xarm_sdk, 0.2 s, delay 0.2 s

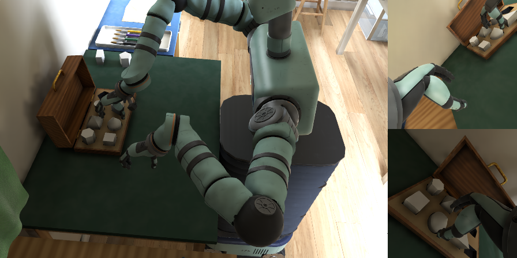R 579 34 882, 0 -1 -100, 100 -4 0, 57, tips 13 4 105, 18 74 105, 3 74 106. L 435 281 962, 0 0 -100, -100 1 0, 55, tips 12 -6 105, 18 -73 106, 3 -73 105. Base. Camera 299 790 1728, -1 -65 -76, -100 -5 5
right.set_servo_cartesian([578.5, 34.0, 881.5, -179.9, 0.5, 87.4])
right.set_gripper_position(605)
right.move_thumb(12.6, 4.2, 104.7)
right.move_index(17.7, 74.2, 105.5)
right.move_middle(3.4, 74.1, 105.7)
left.set_servo_cartesian([434.5, 281.2, 962.5, -180.0, -0.1, -90.9])
left.set_gripper_position(578)
left.move_thumb(12.3, -5.6, 104.6)
left.move_index(17.6, -72.8, 105.5)
left.move_middle(3.0, -73.1, 105.1)
base.move(0.0, 0.0, 0.0)

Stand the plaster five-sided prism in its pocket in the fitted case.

right.set_servo_cartesian([582.4, -31.0, 902.9, -180.0, 0.1, 86.2])
right.set_gripper_position(608)
right.move_thumb(12.7, 3.7, 104.6)
right.move_index(17.7, 74.4, 105.4)
right.move_middle(3.4, 74.3, 105.7)
left.set_servo_cartesian([434.7, 281.0, 962.5, -180.0, 0.0, -90.9])
left.set_gripper_position(585)
left.move_thumb(12.4, -5.4, 104.5)
left.move_index(17.6, -73.0, 105.5)
left.move_middle(3.0, -72.9, 105.1)
base.move(-0.1, 0.0, 0.0)
